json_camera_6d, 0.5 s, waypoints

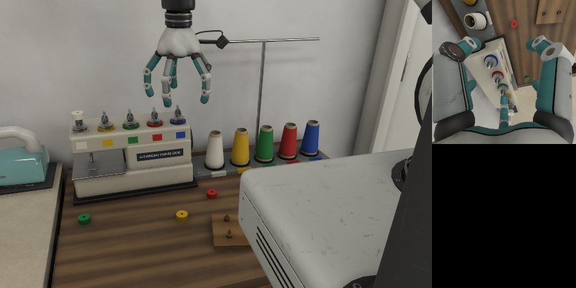R -86 -126 833, -2 90 44, -80 25 -54, 126, tips 0 -72 147, 67 -22 147, 42 58 147, -41 57 147, -67 -22 147. Base. Camera 524, 2 -90 -44
{"arm": {"position": [-0.086, -0.126, 0.833], "rotation": [0.597, 0.367, -0.713, -0.802, 0.248, -0.544], "gripper": 0.126, "thumb": [0.000, -0.072, 0.147], "index": [0.067, -0.022, 0.147], "middle": [0.042, 0.058, 0.147], "ring": [-0.041, 0.057, 0.147], "little": [-0.067, -0.022, 0.147]}, "base": [0.000, 0.000, 0.000]}

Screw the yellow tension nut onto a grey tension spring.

{"arm": {"position": [-0.078, -0.094, 0.805], "rotation": [0.694, 0.327, -0.641, -0.719, 0.290, -0.631], "gripper": 0.094, "thumb": [0.000, -0.059, 0.147], "index": [0.046, -0.015, 0.147], "middle": [0.031, 0.041, 0.147], "ring": [-0.030, 0.041, 0.147], "little": [-0.046, -0.015, 0.147]}, "base": [0.000, 0.000, 0.000]}
